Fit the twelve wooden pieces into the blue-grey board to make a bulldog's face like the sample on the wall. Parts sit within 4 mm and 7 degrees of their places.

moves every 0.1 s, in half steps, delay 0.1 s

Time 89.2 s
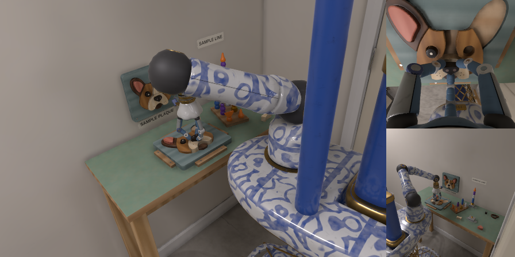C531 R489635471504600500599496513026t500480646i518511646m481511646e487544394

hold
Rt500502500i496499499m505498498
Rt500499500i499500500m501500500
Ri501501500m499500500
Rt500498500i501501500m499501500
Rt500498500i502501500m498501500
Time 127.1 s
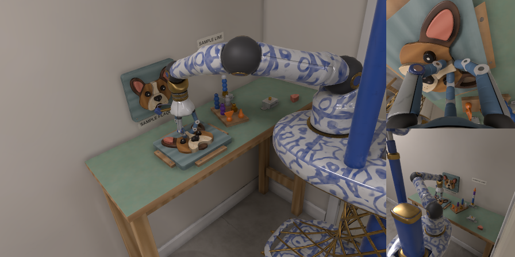C531 R481637482500600500533500594020t500482646i515508646m484509646e529549422

Rt500493500i506504500m493504500
Rt500492500m492504500
Rt500492500m494504500
Rt500494500m498502500
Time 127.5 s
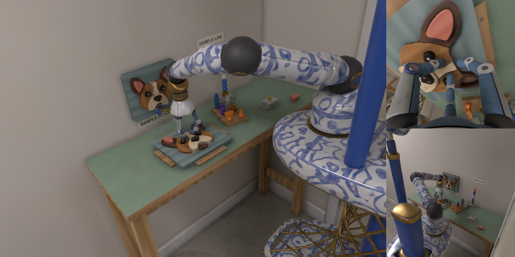C531 R481637482500600500533500594033t500475646i521512646m478512646e529549422

R502496500
R505488503t500501500m501500500
R518474510500504500500t500504500
R536454521500508500500
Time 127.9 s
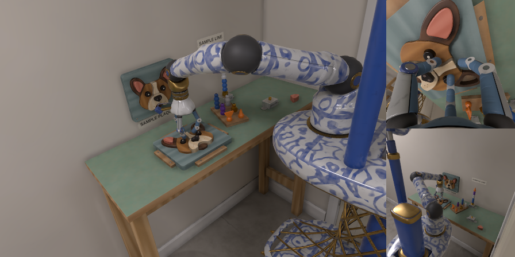C531 R482635482500600500534500594037t500472646i522512646m477513646e529548422

R560446532500512500500e521458497
R583450543500518500500e521460499
R597466551500522498500
R605482554500522498500
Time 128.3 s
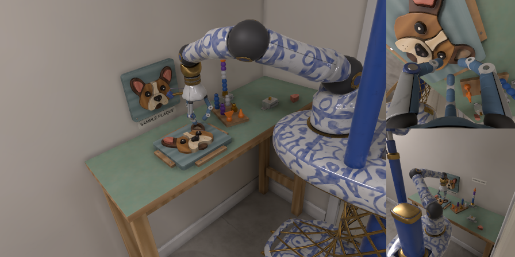C531 R496625490499600500544501590034t500475646i522512646m478513646e533540422

R608494557500522498500e509474523
R610498558500524498500e504482528
R608500557500524498500e500484535
R608500557500524498500e499486543
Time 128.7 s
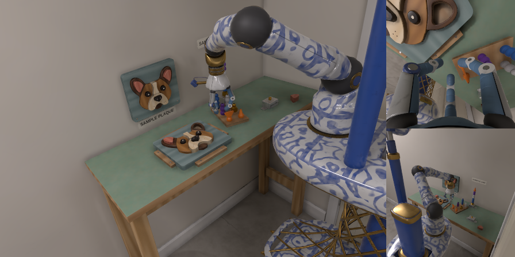C531 R519624501499600500558501581034t500475646i522512646m478513646e536533426

R610500558500524498500e499488551
R610500558500524498500e497490557
R610500558500524498500e500490566
R608500557500522498500e500494572
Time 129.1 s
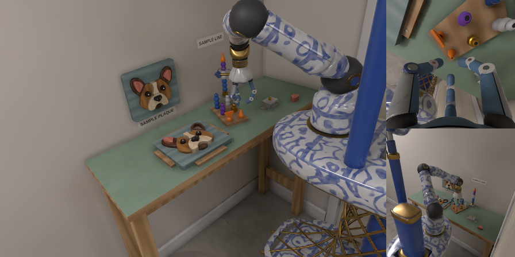C531 R543624513499600500572501570034t500475646i522512646m478513646e536530437

R608500557500522498500e503496577
R608500557500524498500e508498584
R608500557500524498500e513500589
R608498557502524498500e516504592
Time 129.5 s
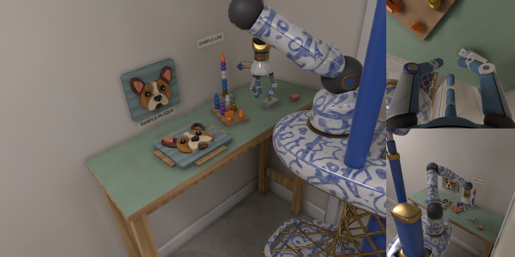C531 R566624525500600499583501556034t500475646i522512646m478513646e537529455

R608500557502524498500e522506593
R606502557500522498500e529510597
R603506554500522500500e536516596
R595514550500520500500
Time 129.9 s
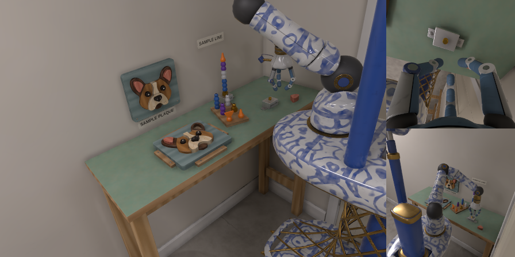C531 R589624537500600499591500541034t500475646i522512646m478513646e543530475

R581526541500518498500
R559536530502512498500
R535536518502508498500
R517528508
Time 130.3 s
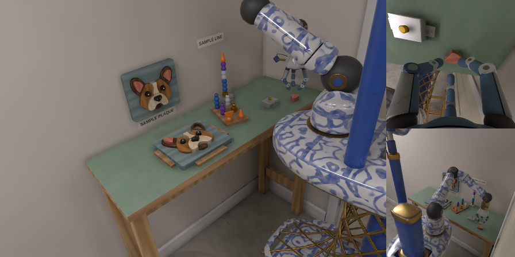C531 R605631545500600500595500531034t500475646i522512646m478513646e551534493

R506520501
R500510500
R500502500
hold
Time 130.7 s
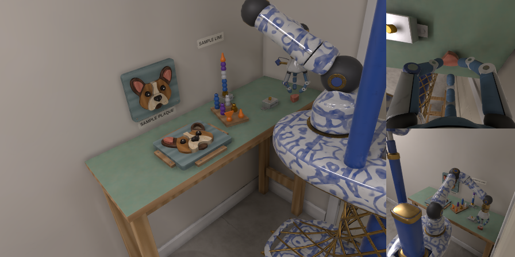C531 R606634546500600500596500530034t500475646i522512646m478513646e552537496

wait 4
R500502500t500493500i506503500m495503500
R500506500i507504500m494503500
R500512502e496512507
R500516502500502500500i503502500e498516510
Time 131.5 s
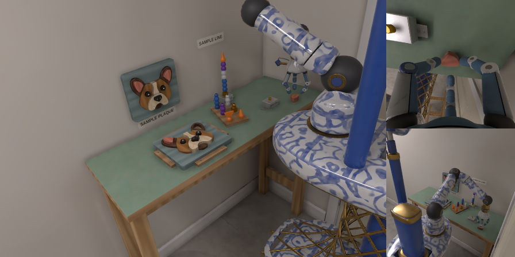C531 R606635546500600500596500530045t500469646i526515647m474515646e552537496

R500520502e500514510
R500520500e502510509
R500520500e502510509
R502518498e499510506
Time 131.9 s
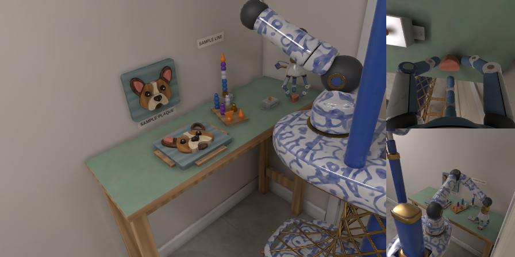C531 R606639546500600500596500529048t500468646i528516647m472516646e551540498

R500512498
R500508500
hold
hold
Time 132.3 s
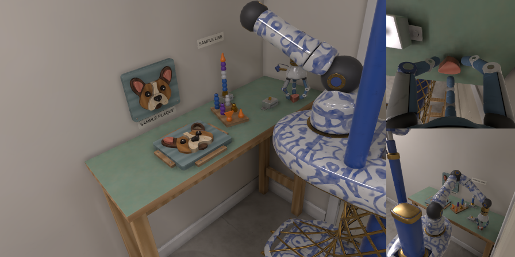C531 R606642546500600500596500529048t500468646i528516647m472516646e551541499

hold
Rt500502500i498499500m502499500
Rt500507500i493496500m506497500
Rt500511500i490494500m510495500
Rt500511500i490494500m510495500
Rt500501500i498499499m502499500
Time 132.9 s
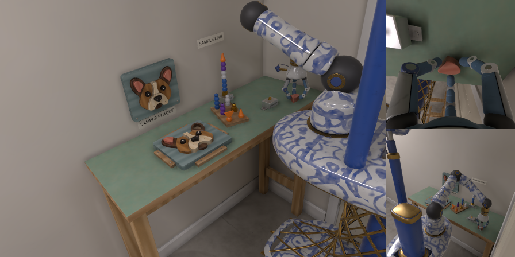C531 R606642546500600500596500529037t500474646i523513647m477514646e551542499

Rt500503498i494497497m505497497
Rt500505497i491495495m508495496
R496492499500498500500
R489482495500496500500i492496497
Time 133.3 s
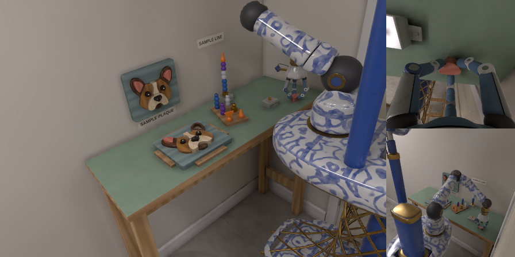C531 R606642546500600500596500529029t500478646i519511646m480512646e551542499

R472458488500492500500
R451436479500486500500
R427420467500478500500e470452413
R409416459498470500500e467452394
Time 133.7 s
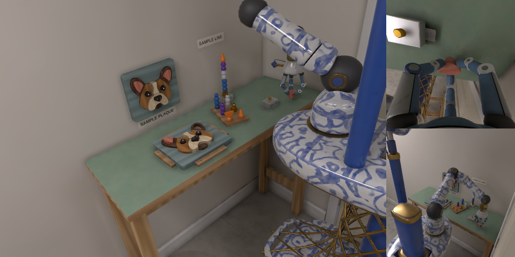C531 R600633544500600501594499535028t500478645i519511646m480511646e549535491

R398430454498468500500e472460389
R392450453498466502500e475470392
R390472453498466502500e479484403
R390490453498466500500e483492412
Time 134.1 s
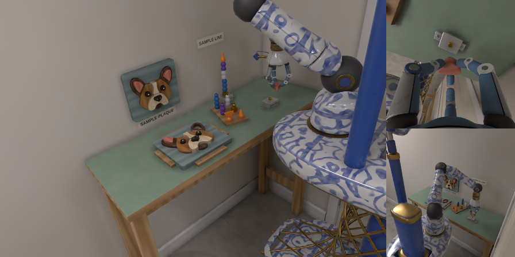C531 R579619534500600501583499555028t500478645i519511646m480511646e542527468

R390498451500466500500e487498419
R390500451500466502500e490500426
R392500453500466502500e494502435
R392500453498466502500e497504442
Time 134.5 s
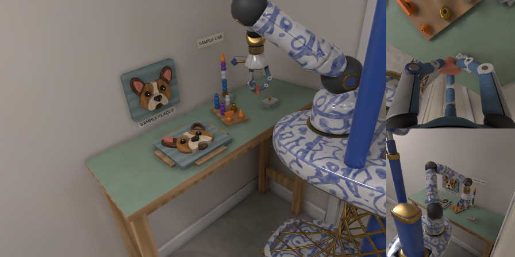C531 R556617524501600500567499574028t500478645i519511646m480511646e539526450

R392502451498466502500e497506448
R390500451500466502500e496508452
R390500453500466502500e497510458
R392502453500466502500e495514466
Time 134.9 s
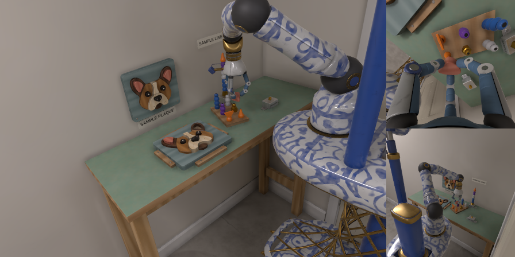C531 R532617514501600500546500589028t500478645i519511646m480511646e537528438

R392506453500466502500e492518474
R392510453500466502500e488522481
R399524455500468502500e482528488
R409538459500472502500e479534493
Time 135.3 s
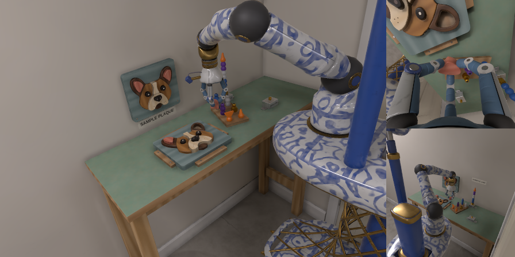C531 R509619504501600500522499598028t500478645i519511646m480511646e535532431

R431550470500478502500e478536499
R451552481500486502500
R476544490500492502500
R491532496
